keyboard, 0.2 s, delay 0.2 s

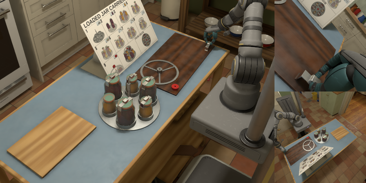R 376 969 1395, 0 100 0, -84 0 54, 4, tips 13 27 104, 13 50 105, 5 36 60. Base. Camera 1816, 0 69 73, 100 0 0

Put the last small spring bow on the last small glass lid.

> a12 r37 s9 x4 middle 0 0 -3
